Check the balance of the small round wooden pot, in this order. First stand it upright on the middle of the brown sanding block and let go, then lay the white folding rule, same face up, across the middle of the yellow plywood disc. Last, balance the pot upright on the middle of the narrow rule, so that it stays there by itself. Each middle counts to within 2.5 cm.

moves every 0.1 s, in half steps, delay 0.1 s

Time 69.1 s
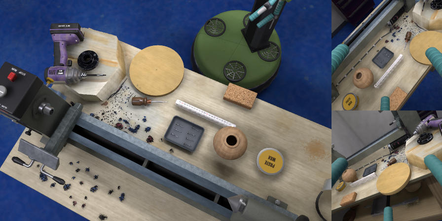C572 R473717462466507406406501534102e532760549 L540678368424551459448491585102e643686390

hold
L502512486
L503528463502498499460
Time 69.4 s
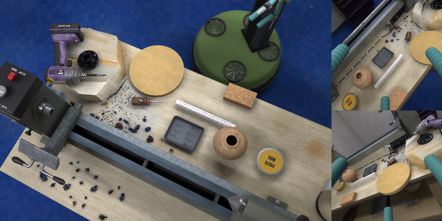C572 R473717462466507406406501534102e532760549 L540679368424551459448491585102e643686390

L504550435508494497460
L506568411514488495460
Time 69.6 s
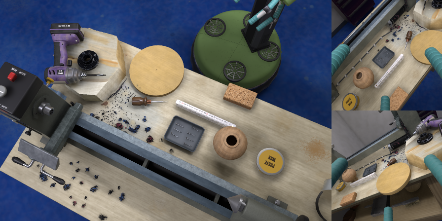C572 R473717462466507406406501534102e532760549 L540682363425551459447490584085e644687391

L505582396520484493460
L508588390523482490464
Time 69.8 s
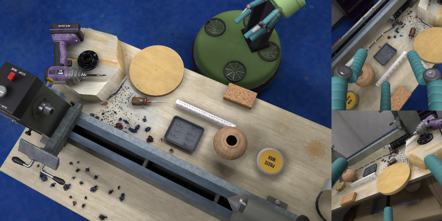C572 R473717462466507406406501534102e532760549 L541688356427555459444487582046e644687391

L508590387524480489500e482492476
L510590386524480489500e475492469
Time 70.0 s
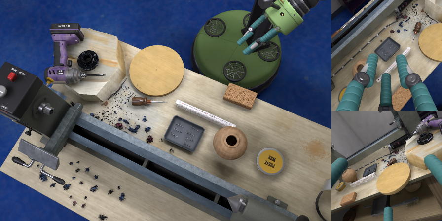C572 R473717462466507406406501534102e532760549 L541695347431559459440483578026e643686390

L510592386524478489500e467492462
L510592386524478489500e462492459
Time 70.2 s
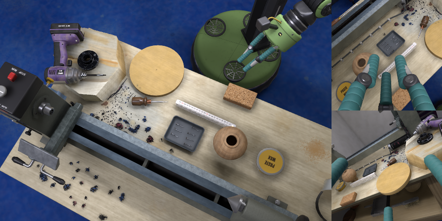C572 R473717462466507406406501534102e532760549 L542704335436565460434479572025e640686387

L508594390526478488500e455496453
L506594391526478491500
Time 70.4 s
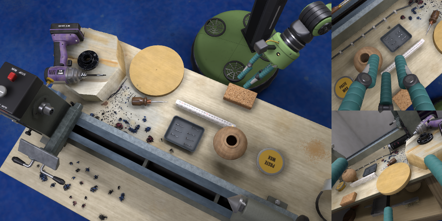C572 R473717462466507406406501534102e532760549 L542709329439569461430477568025e637685384

L501596394526478491500
L498600397526478491500
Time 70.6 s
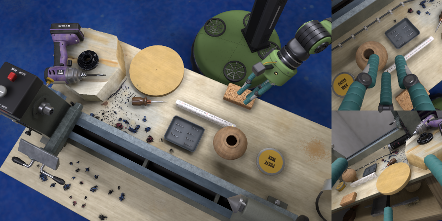C572 R473717462466507406406501534102e532760549 L543717320443573463426474562025e633685380

L490606406523480490500
L484610415520484490500
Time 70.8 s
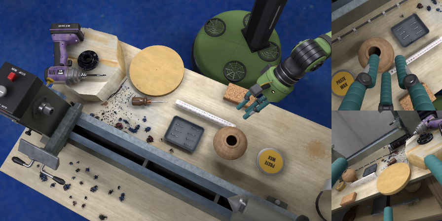C572 R473717462466507406406501534102e532760549 L542725312447577465422471556025e628685375

L479604431514488492500
L475592449
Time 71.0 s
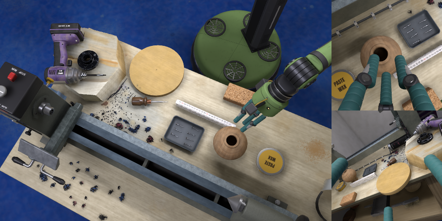C572 R473717462466507406406501534102e532760549 L541734306450580467419471551025e621685371

L479566468
L485540484500498500500
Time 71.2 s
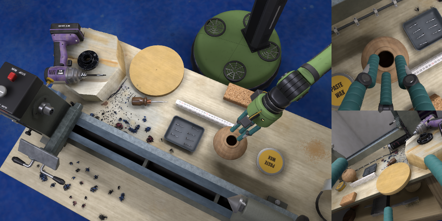C572 R473717462466507406406501534102e532760549 L539740303451581468418471550025e617686369

hold
L497504500
